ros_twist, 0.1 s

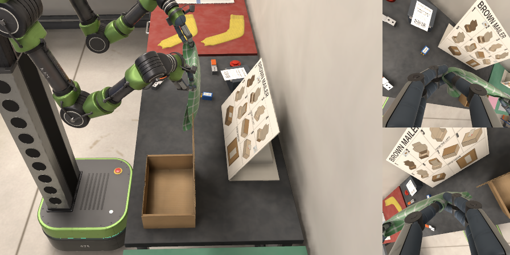R 576 -165 320, 43 25 -87, -31 -86 -41, 0, tips 0 -9 146, 12 2 148, -12 1 147. L 574 104 318, 44 -25 -86, 33 -85 41, 0, tips 0 5 145, 12 -5 147, -12 -2 147. Base. Camera 583 -1199 1151, -1 70 -71, 100 0 -1

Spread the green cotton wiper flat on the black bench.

right_twist: {linear: {x: 0.000, y: 0.000, z: 0.000}, angular: {x: 0.00, y: 0.00, z: 0.00}}
right_gripper: {position: 0.000}
right_thumb: {thumb_x: 0.000, thumb_y: 0.000, thumb_z: 0.000}
right_index: {index_x: 0.000, index_y: 0.000, index_z: 0.000}
right_middle: {middle_x: 0.000, middle_y: 0.013, middle_z: 0.002}
left_twist: {linear: {x: 0.000, y: 0.000, z: 0.000}, angular: {x: 0.00, y: 0.00, z: 0.00}}
left_gripper: {position: 0.000}
left_thumb: {thumb_x: 0.000, thumb_y: 0.000, thumb_z: 0.000}
left_index: {index_x: 0.000, index_y: 0.000, index_z: 0.000}
left_middle: {middle_x: 0.000, middle_y: 0.000, middle_z: 0.000}
cmd_vel: {linear: {x: 0.000, y: 0.000}, angular: {z: 0.00}}
